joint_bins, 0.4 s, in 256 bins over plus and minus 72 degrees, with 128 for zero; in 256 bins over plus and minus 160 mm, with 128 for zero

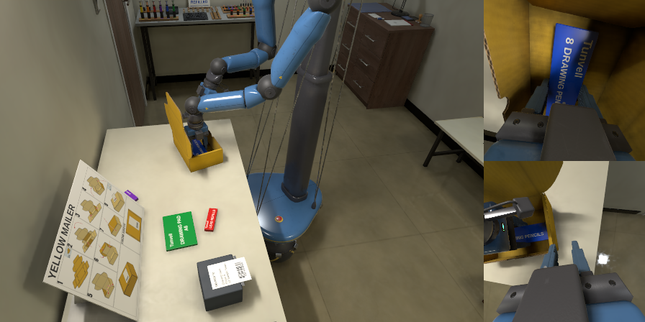R joints -17 -20 118 -8 -70 18, 410 -149 125, 48 0 -87, 0 -100 0, 30. L joints -30 19 60 0 -80 119, 477 -13 18, -1 0 -100, 100 -1 -1, 58. Torso joints 803. Base. Camera 841 1096 929, -36 -67 -65, -89 46 2

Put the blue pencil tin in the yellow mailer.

128 128 128 128 128 128 81 128 128 128 128 128 128 189 128 128 128 128
